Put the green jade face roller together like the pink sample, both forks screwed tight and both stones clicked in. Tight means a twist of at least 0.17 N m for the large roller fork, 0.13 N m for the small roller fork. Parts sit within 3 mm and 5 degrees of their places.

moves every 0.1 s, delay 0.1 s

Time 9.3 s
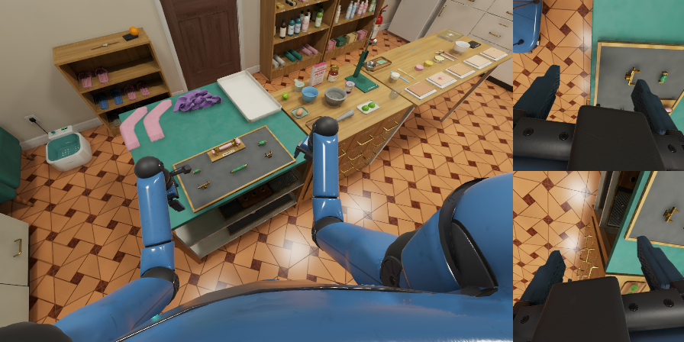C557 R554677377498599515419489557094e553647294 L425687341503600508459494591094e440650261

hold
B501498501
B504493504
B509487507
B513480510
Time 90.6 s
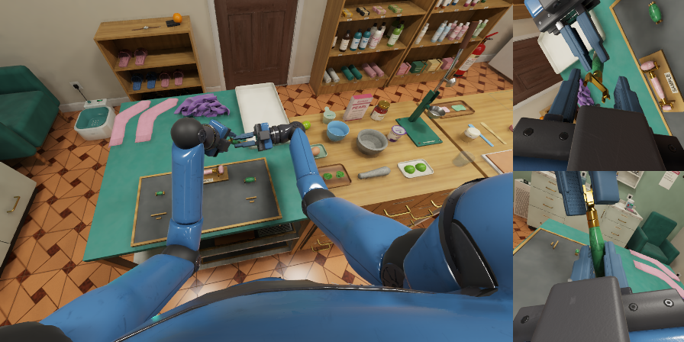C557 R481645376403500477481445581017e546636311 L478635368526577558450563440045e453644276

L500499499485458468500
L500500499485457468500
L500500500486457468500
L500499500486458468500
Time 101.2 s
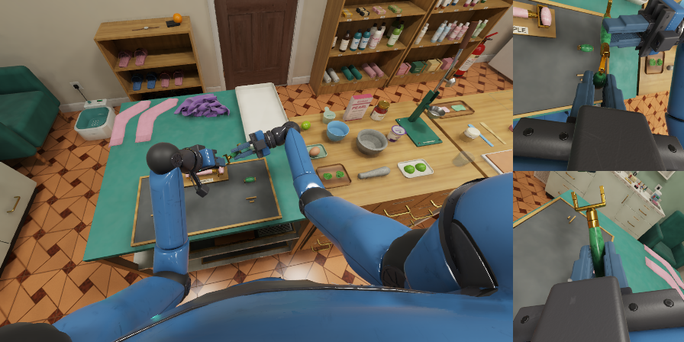C556 R479656371408520467463432563017e544636311 L473643351539578549589455502015e447650262

L502505505
hold
hold
hold
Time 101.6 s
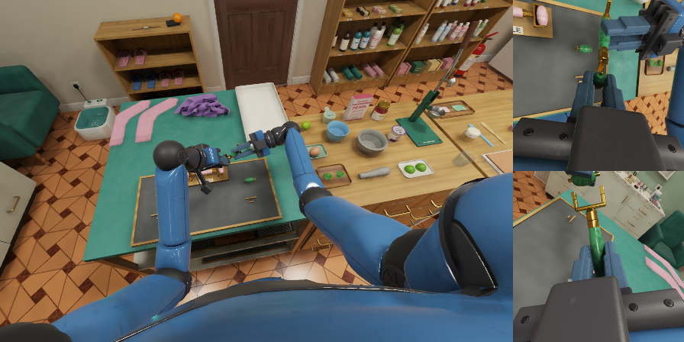C557 R479656371408520467463432563017e544635311 L474645353539579548589454502015e448649263

L502500503
L503501506500501500500
L502502506
L501503504
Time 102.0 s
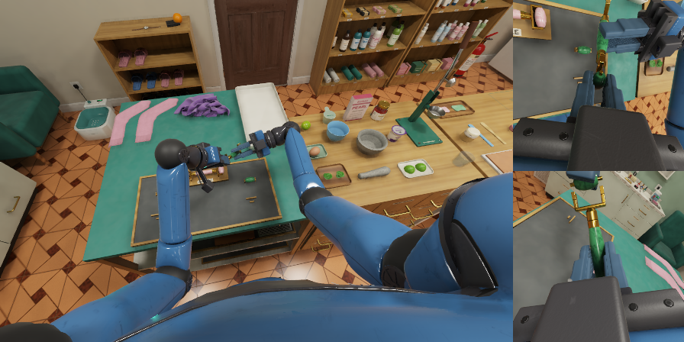C557 R479656371408520467463432563017e544635311 L475645355539578548589454501015e448649264

L501503503
L502502503
L502502504
L502503505
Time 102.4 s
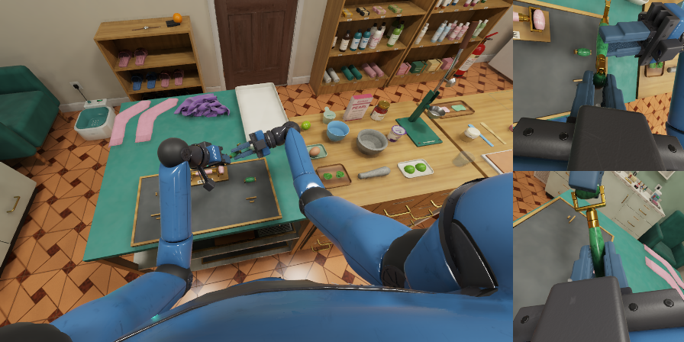C557 R479656371408520467463432563017e544635311 L475646357540578548589454501015e448649265

L502504505
L502503504
L502503504
L502503504
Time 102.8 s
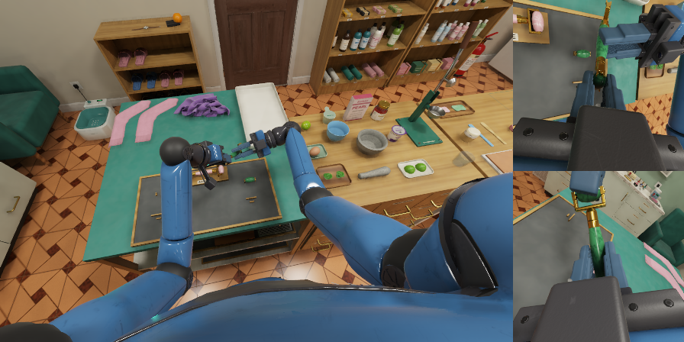C557 R479657372407521468463432564017e544635311 L476647358540579548589454501015e449648266

L502503504
L502504504
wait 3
L501502502
L500501501
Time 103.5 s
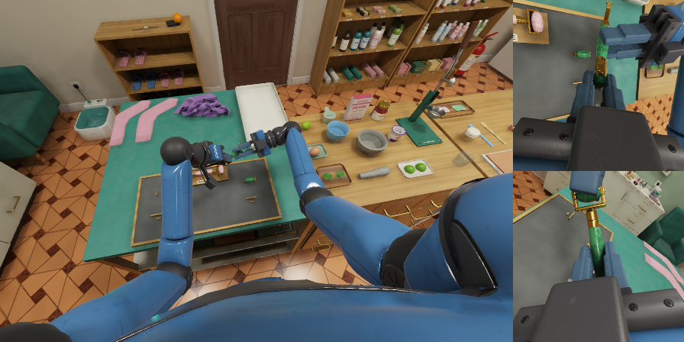C557 R480657372407521469463432564017e545635311 L476648358540579547589454501015e449648266

L500500499
L500499498
L499498497
L499497496
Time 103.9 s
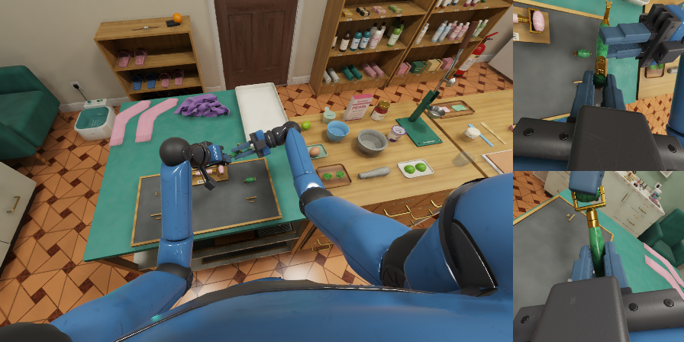C557 R479656371407520468463432563017e544636311 L475647358539579548589455501015e449649265

L499497496
L499497496
hold
hold
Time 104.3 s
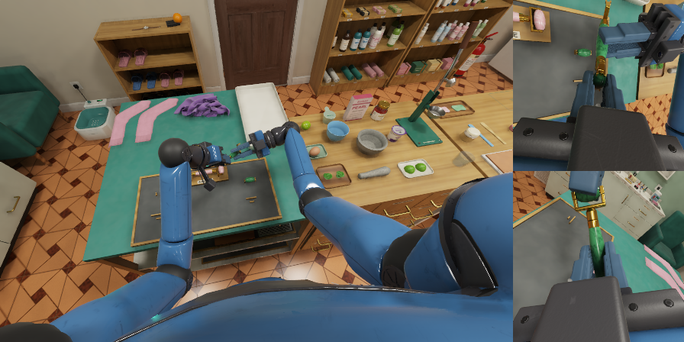C557 R479656370408520467463432563017e544636311 L475647357539579548589455502015e449649265

L500500500500500500500
hold
hold
hold
L500499499
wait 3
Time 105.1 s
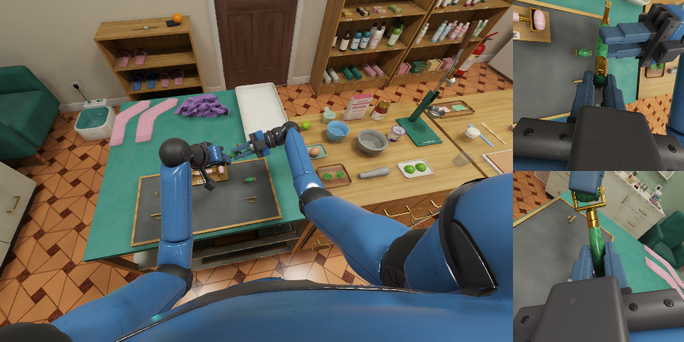C557 R479656371408520467463432563017e544636311 L475647357539579548589455502015e449649265

L500500499500500500515
hold
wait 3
L500499500
hold
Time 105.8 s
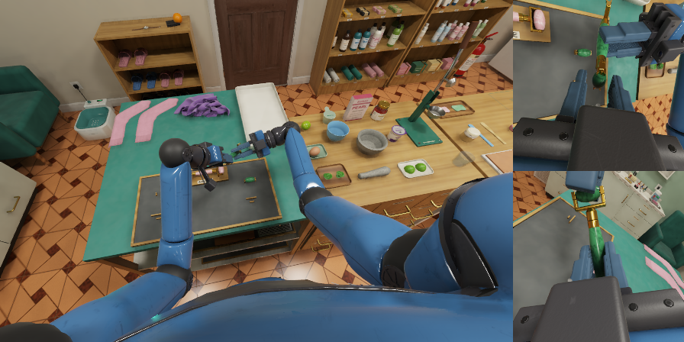C557 R479656371408520467463432563017e544635311 L475647357539579548589455502030e449649265

L498496498
L496490494501500500500
L493485491502500499500
L491482490502499498500
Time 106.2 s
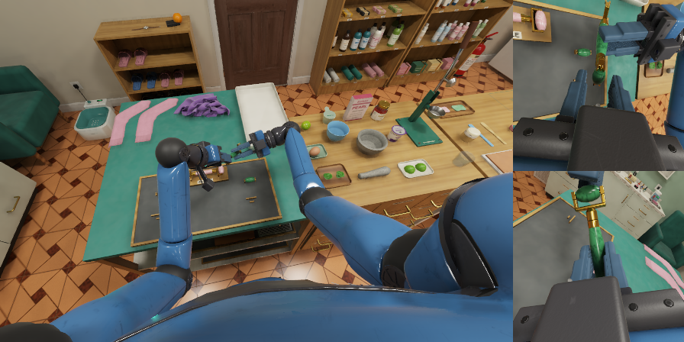C557 R479656371408520467463432563017e544635311 L474644355539578549589455501030e448649265

R503499500496502500500 L491483493499494495500
R507498501489506499500 L492487498495488491506
R512497502480511498500 L496496505492484488500
R516495503472515499500 L500508511489483488500
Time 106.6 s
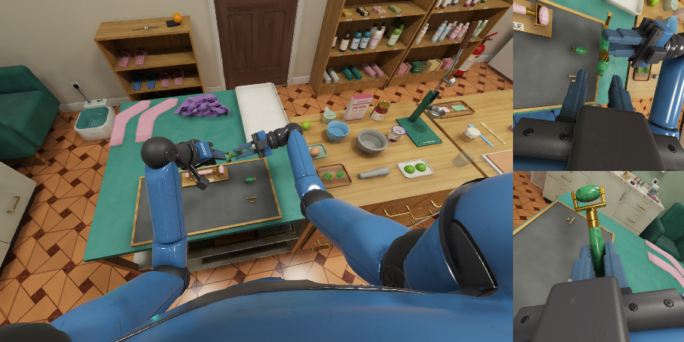C557 R481656371406518471467441573017e545637310 L470638353540576551583446514030e447649265

R521493502464517500500 L504515513487483489500
R525490501457518502500 L506517513486484490500
R527488499454518504500 L506519512486484491500
R528486497452517507500 L506520512486484492500
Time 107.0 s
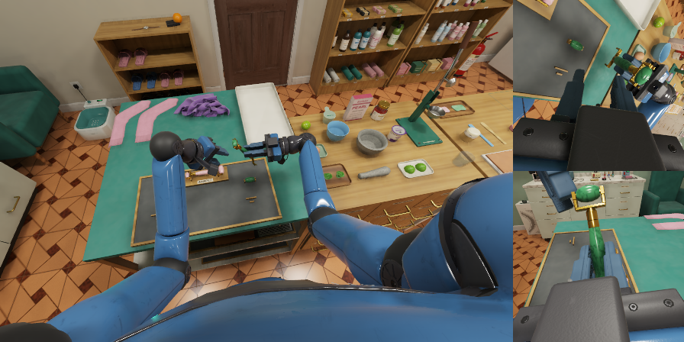C557 R491653372401506491491494599017e550643300 L472645359541579546565440546036e447647268

R528484495453514510500 L507521512486484492500
R528482493455512513500 L509522512487484493500
R529480491456510516500 L509523511487483493500
R529478489458508519500 L509523510486483494500
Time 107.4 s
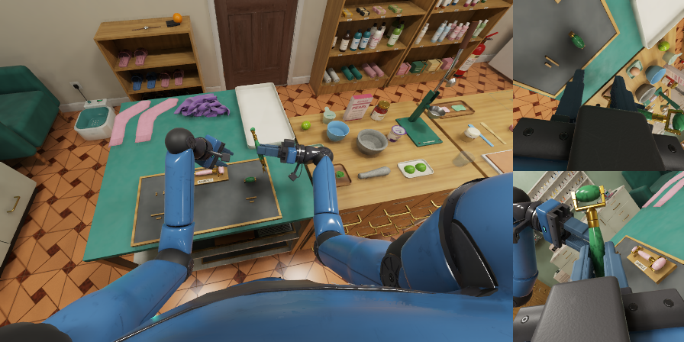C557 R504645370401492514506561579017e554650284 L476655365540583538543446572036e448645272

R528476487459506521500 L510523510487484494500
R528475485459504523500 L510524509488484495500
R528473483459502525500 L510525507488485496500
R528472481460500528500 L510524506488485496500
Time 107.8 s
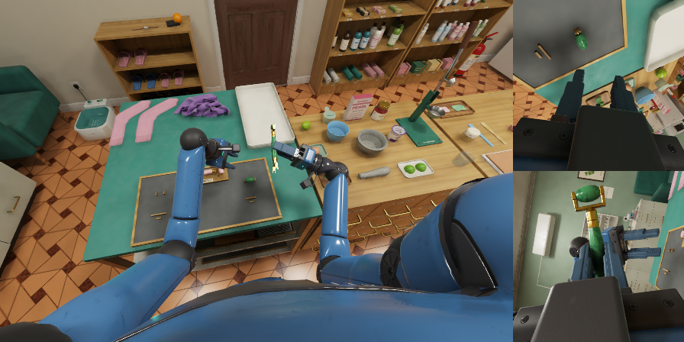C557 R517635364409476533485595527017e554654268 L480666369538587531518460590036e450643276

R527471479462497530500 L510525506489486497500
R526470478465495531500 L511526505490487498500
R523472479469495529500 L511526504491487498500
R519476482476495526500 L511527503491488498500
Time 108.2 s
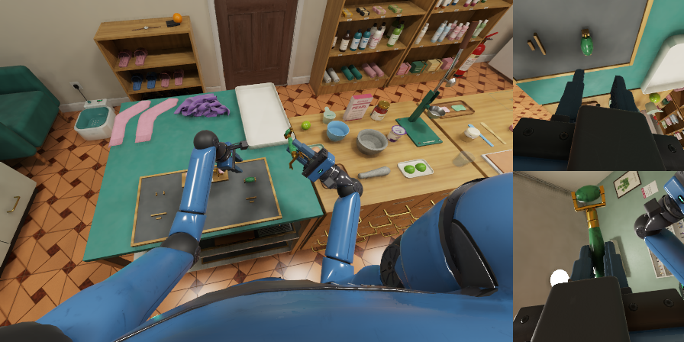C557 R529622355421461548444579473017e551655253 L485677372537590523497476597036e453641280

R513482486483495520500 L510526503492490499500
R508489491489496513500 L510526502494492499500
R504494495495498507500 L509524501496494500500
L507520500497496500500
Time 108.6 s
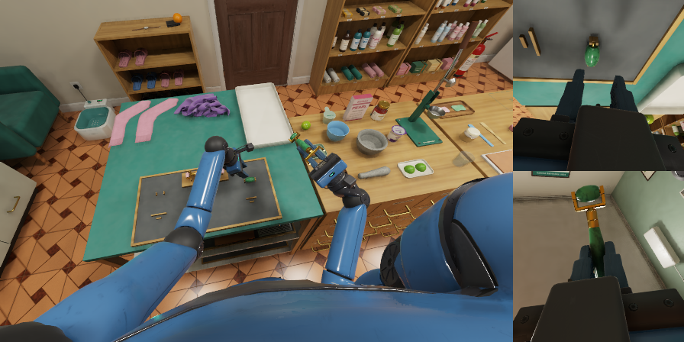C557 R534615349429454554429553453017e547654244 L490689373535592518482488598036e455639283

R500499500500500500500 L505514500
L503509500500499500500
L501505500
hold
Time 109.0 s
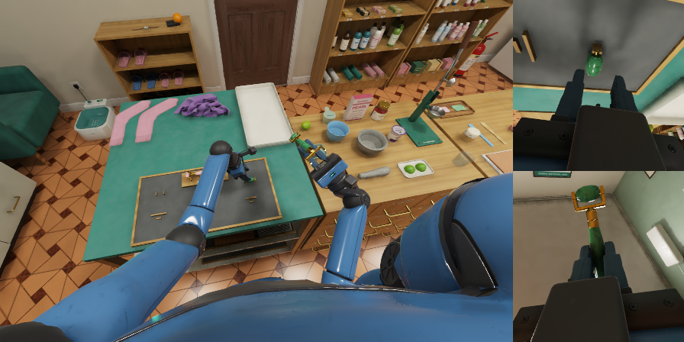C557 R534615349430453554429552453017e547654244 L491695373535592517479489597036e456638284

hold
L500500499
L502504498
L503508498500501500500
L504512498
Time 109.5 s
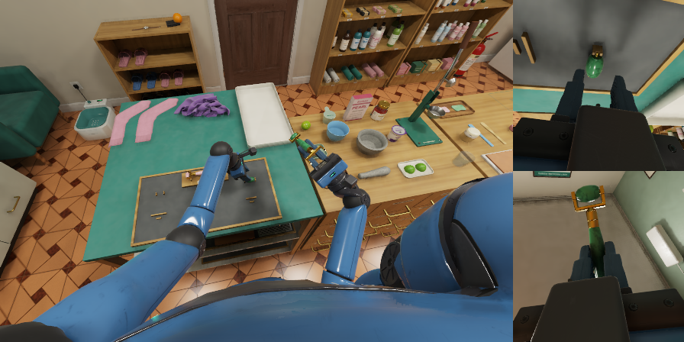C557 R534615349430453554429552453017e547654244 L492696373535592518479489597036e456638284

L504513499
L504513500
L504511501
L504508501
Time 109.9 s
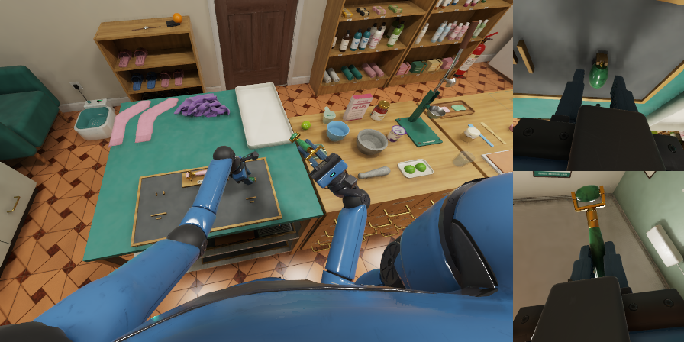C557 R534615349430453554429552453017e547654244 L493701373535592517480489597036e457638285

L503506501
L501504500500501500500
L500501500
L500500500500500500500
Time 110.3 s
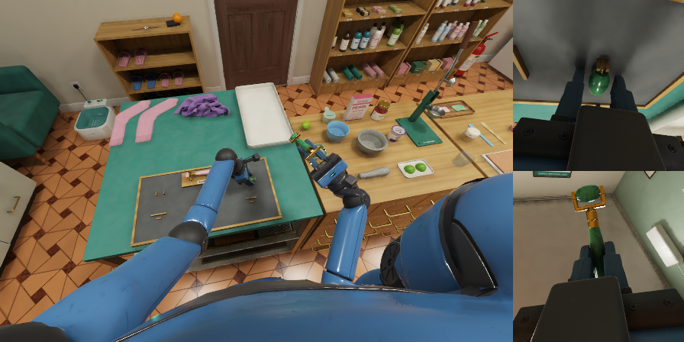C557 R534615349430453554429552453017e547654244 L495705373535592517481490598036e458637286

hold
hold
L500500500500500500476
hold
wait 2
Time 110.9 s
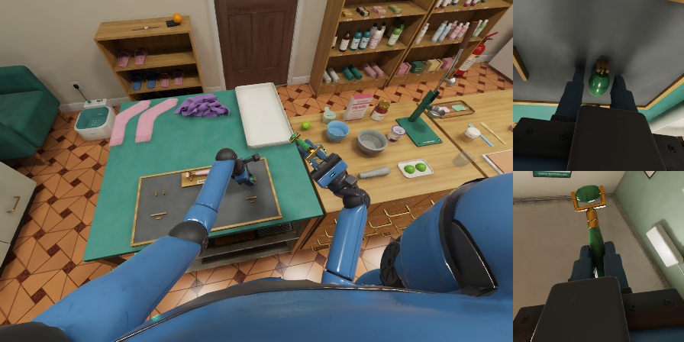C557 R534615349430453554429552453017e547654244 L495705373535592517481490598032e458636286

hold
hold
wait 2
R492507504499498497500 L499490500501501500500
R483516510498496493500 L498480499502503501500
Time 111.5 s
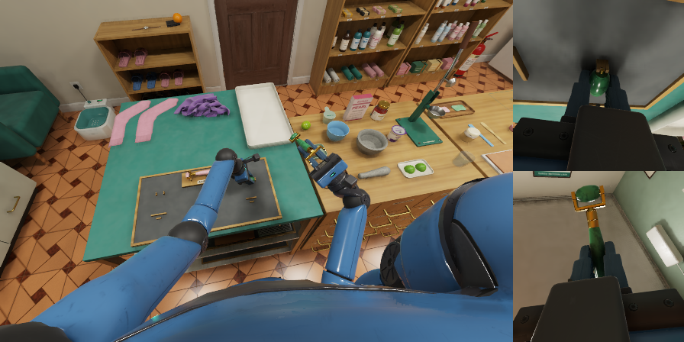C557 R534615350429454554430553452017e547654244 L495705373535592517481490598023e458636286

R474525515497494490500 L493475495505507503500
R467533517495492487500 L488471491508512504500
R459540518493490484500 L481469484511519507500
R454544518493488482500 L475469477514524510500
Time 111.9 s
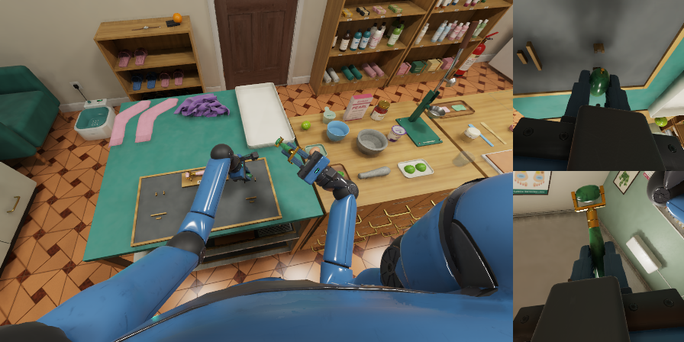C557 R523626355419467549442559444017e550654250 L492695371533592521492481598023e456640281

R451546514493487481500 L473470471515527512500
R450547510495487480500 L473470467516530513500
R449548505502487477500 L472471464515528514500
R449548500508486474500 L471471461513523515500
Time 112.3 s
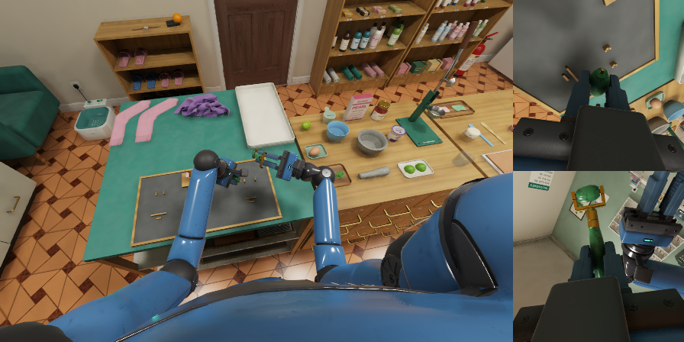C557 R499649362405499531476568430017e552654262 L479679357527591531541460582023e452648265

R448546495508484474500 L471470459512519514500
R447543490504484476500 L473470458511516513500
R445539483500485478500 L474470456511516513500
R446534477497487480500 L476472458510518514500
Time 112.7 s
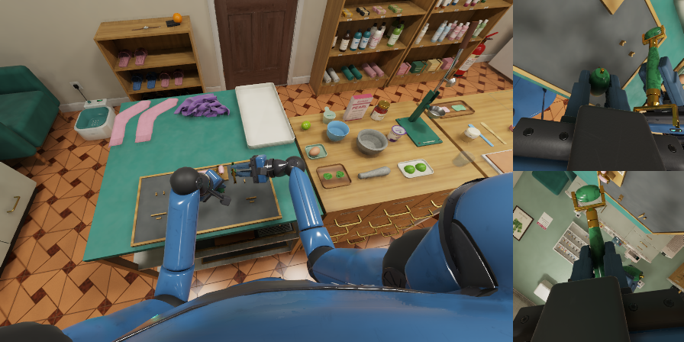C557 R479667360405529512515575436017e549653274 L468668341519589540566458562023e448653248

R455524475498490484500 L479484470506517514500
R466514477500493489500 L481498485502514513500
R478506483500496494500 L489506498500508508500
R488501488500498498500 L496508506499503503500
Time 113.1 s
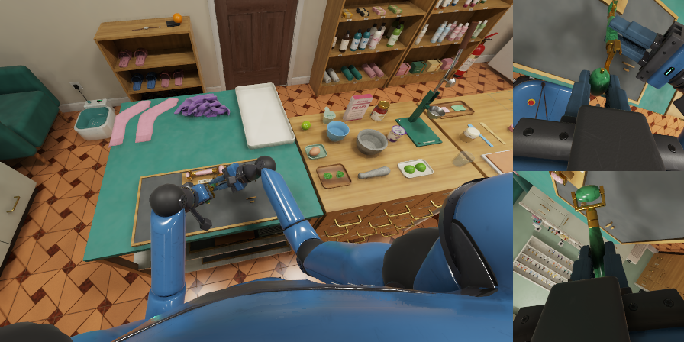C556 R457679350415552496544566439017e542651279 L458661328512588545588469537023e447655236

R495499494 L499505506
L500502502
hold
hold
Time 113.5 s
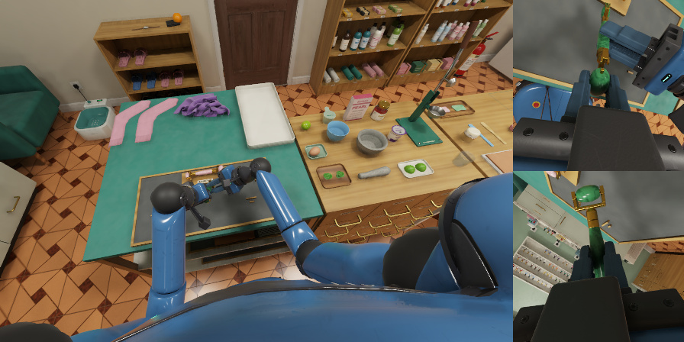C557 R455679347415553496545566440017e541651278 L457663330511589544588471537023e447655237

hold
hold
R500499500 L501500502
L502501504499499499500
L502502504
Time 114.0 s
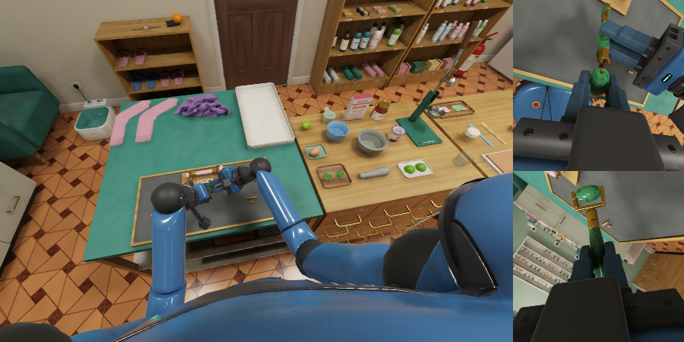C557 R455679347415553496545566440017e541651278 L458663330511589544588471537023e447655237

L500503504
L499503504
L500503503
L500503503
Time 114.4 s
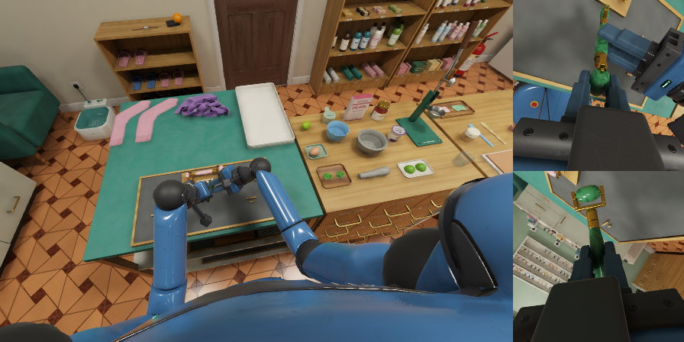C557 R455679347415553496545566440017e541651278 L458664332511589544588470538023e447654239

L500504504
L500504505
L500505505
L500505506
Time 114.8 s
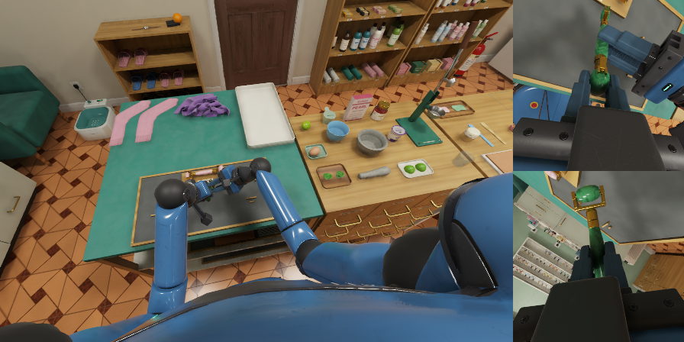C557 R455679348416554496545566439017e541651279 L458666333511589543588471538023e447654239

L499505506
L499505506
R499495494500498501500 L500506506
hold
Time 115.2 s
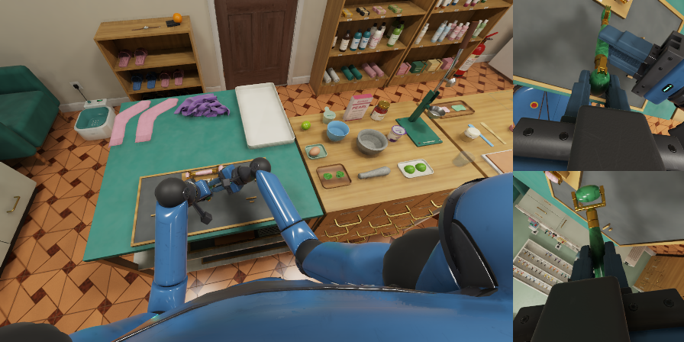C557 R455680348416554497544566439017e540651279 L458666334512590543588470537023e447654240

hold
L500503503
L500501501
L500499499
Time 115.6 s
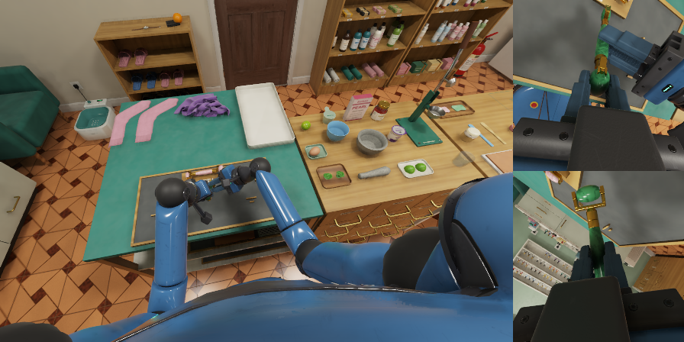C557 R455680348416554497545566440017e540651279 L458666334512590543588470538023e447654240

L501498498
L501497497
L501496497
L501496497
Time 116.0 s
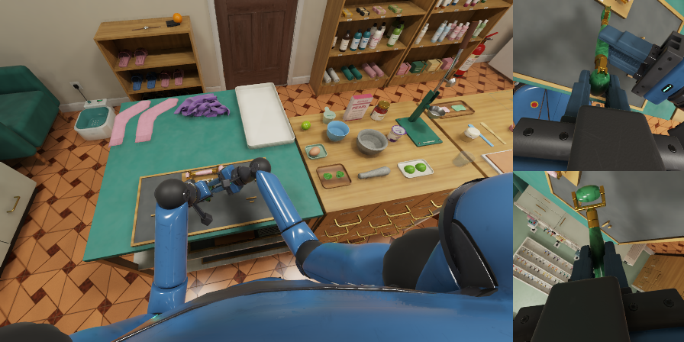C557 R455679347416554496545566440017e541651278 L458665333511589543588471539023e447654239

L501496497
hold
hold
L500499500500500500500
hold
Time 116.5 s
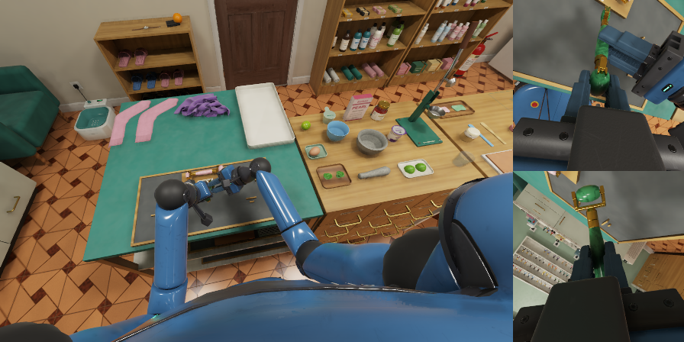C557 R455678347416553496545566440017e541651278 L458665332510589544588471539023e447654239

L500499499
hold
L500499500
L500499500
hold
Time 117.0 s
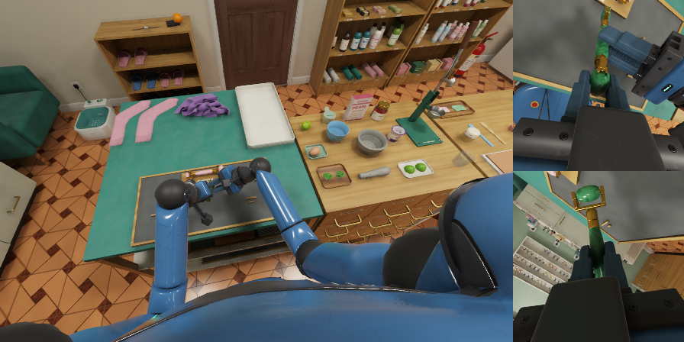C557 R455678347416553496545566440017e541651278 L458665333510590543588471539023e447654239

hold
L500499499500500500516
hold
hold
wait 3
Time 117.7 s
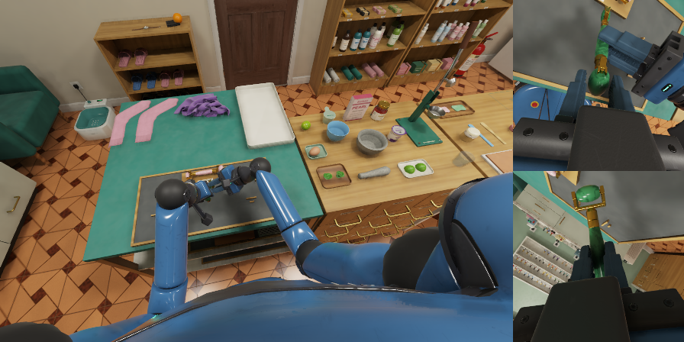C557 R455679347416553496545566440017e541651278 L458665333510590543588471539038e447654239

hold
L500493497501501499500
L498483492503501499500
L489476489506501501500
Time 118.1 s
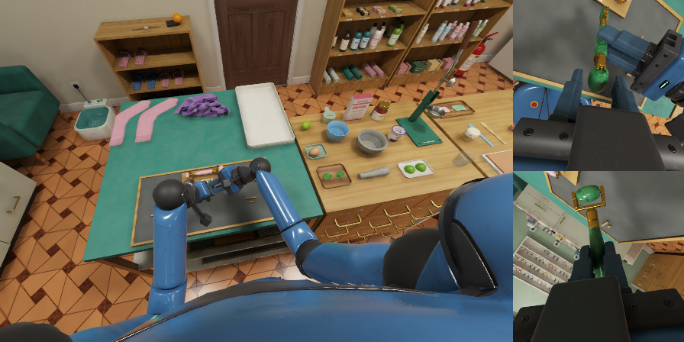C557 R455679347416553496545566440017e541651278 L457663331511589544588470538039e447654239

L476472489507501503500
R499500499503497499500 L461479491506502506500
R498501498509492498500 L447493495503504510521
R496502496516486496500 L439504496500505511500
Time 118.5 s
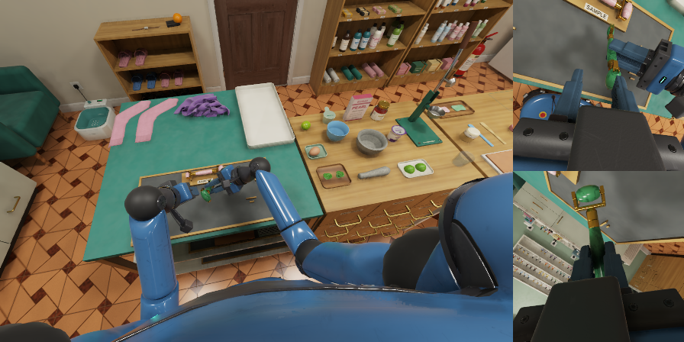C556 R455679347416554495548568444017e540651279 L444653327507585552591473532039e446655236

R495503495522481494500 L438511495497505511500
R494504495527475493500 L439516492495504511500
R494505494531470493500 L441519489495504510500
R494505494532468493500 L448518487495504509500
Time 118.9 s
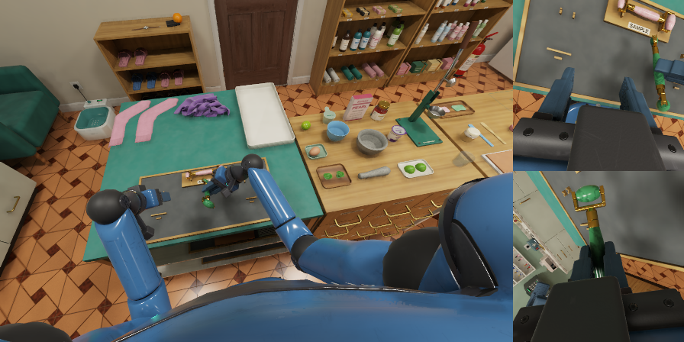C557 R452681345424565490565575491017e538650281 L418658324497588548596489526060e445655237

R495505495532466493500 L457516486495504507500
R496505496530465493500 L469512489496503504500
R496505496529464493500 L480508492497502503500
R496507497528463493500 L490504495
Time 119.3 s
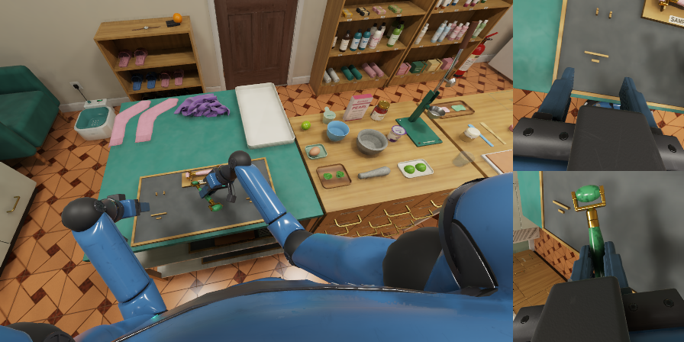C556 R450683343438577488558556559017e533648284 L401664319493590543598498521060e443654238

R497508498527463493500 L497502498499500501500
R498511498525462493500
R497515498524461493500
R498521498520465493500 L500499500
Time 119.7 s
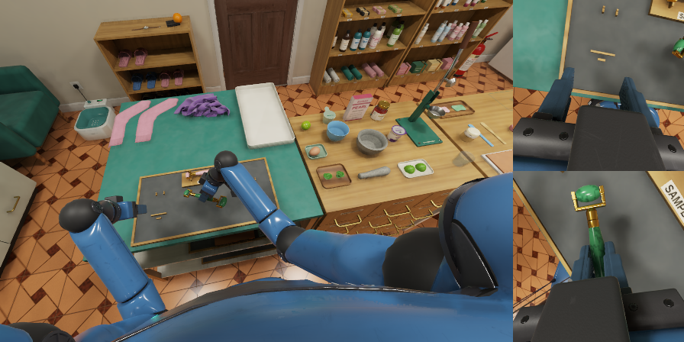C557 R448688342454588490514519597017e527646286 L399665318492590542598499520060e443654238

R500526498514474495500
R501524499508484497500
R502518499504493498500
R501510499
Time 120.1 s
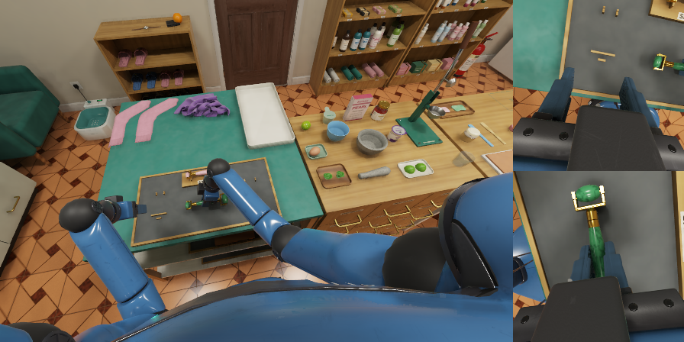C557 R448699341463593492481501598017e524645287 L399665318492591542598499520060e443654238

hold
hold
hold
hold
R500502500
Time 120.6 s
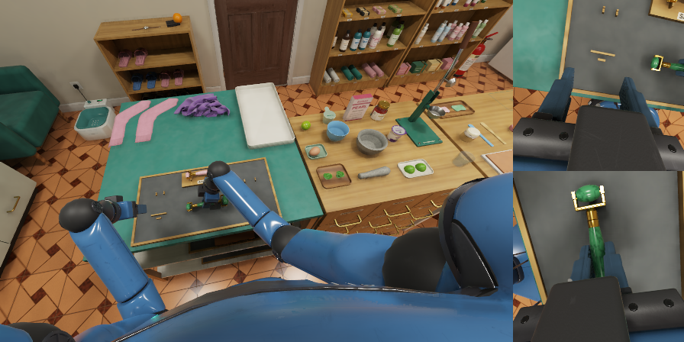C557 R448701341463593492480500598017e524645286 L399665318492590542598499520060e443654238

R500506500
R500507499
R500507499
R501506500
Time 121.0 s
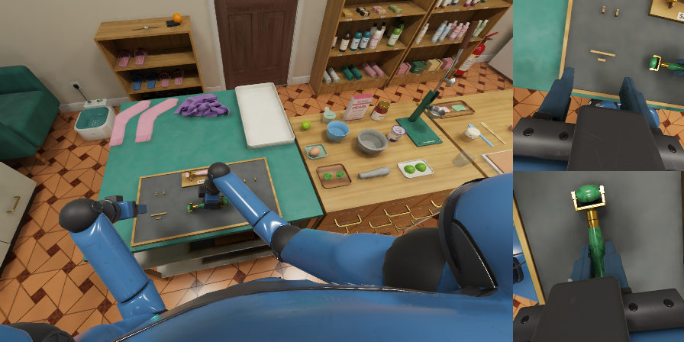C557 R448703341463593492480500598017e524645286 L399665318492591542598499520060e443654238

R500504500
R500503500
R500501500501500500500
hold
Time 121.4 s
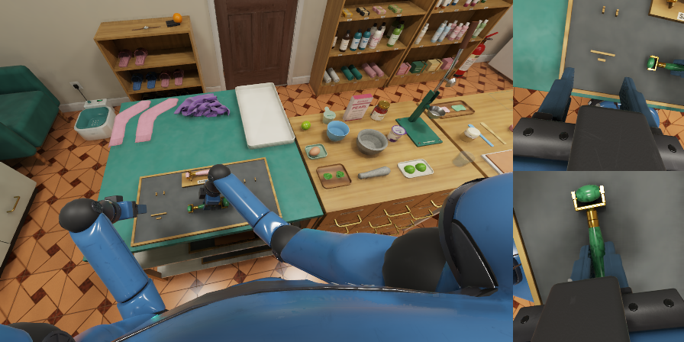C557 R448706341463593492480500598017e524645287 L399665318492591542598499520060e443654238

hold
R500500499500500500519
hold
hold
